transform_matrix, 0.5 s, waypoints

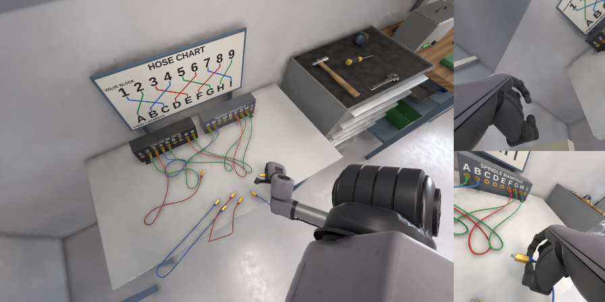R 201 -416 63, 12 3 -99, 28 -96 0, 1, tips 15 34 108, 22 55 109, 5 45 63, -12 43 57, -28 39 52. L 406 311 296, 48 15 -86, -87 21 -45, 12, tips 16 -28 108, 23 -66 109, 5 -43 74, -11 -40 66, -27 -38 59. Base. Head -58 62. Camera 194 -55 896, 25 -40 -88, -85 -52 0
right matrix: 0.954 0.276 0.115 0.201 0.274 -0.961 0.032 -0.416 0.120 0.001 -0.993 0.063; gripper: 0.001; thumb: 0.015 0.034 0.108; index: 0.022 0.055 0.109; middle: 0.005 0.045 0.063; ring: -0.012 0.043 0.057; little: -0.028 0.039 0.052
left matrix: -0.112 -0.870 0.480 0.406 -0.966 0.210 0.154 0.311 -0.235 -0.446 -0.864 0.296; gripper: 0.012; thumb: 0.016 -0.028 0.108; index: 0.023 -0.066 0.109; middle: 0.005 -0.043 0.074; ring: -0.011 -0.040 0.066; little: -0.027 -0.038 0.059
base: 0.000 0.000 0.000
head: -1.018 1.083

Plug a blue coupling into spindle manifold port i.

right matrix: 0.954 0.276 0.116 0.175 0.274 -0.961 0.033 -0.426 0.120 0.001 -0.993 0.041; gripper: 0.000; thumb: 0.016 0.039 0.106; index: 0.022 0.051 0.107; ring: -0.012 0.042 0.057; little: -0.027 0.039 0.053
head: -1.017 1.083
